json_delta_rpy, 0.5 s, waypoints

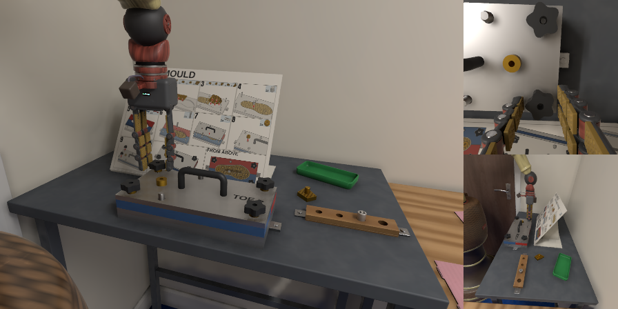R 557 28 82, 1 0 -100, 0 100 0, 44. Camera 17 -252 320, 92 19 -35, 21 -98 3

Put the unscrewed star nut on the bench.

{"arm": {"position": {"x": -0.3, "y": -0.2, "z": -0.3}, "rotation": {"roll": 0.2, "pitch": 0.6, "yaw": -64.0}}}
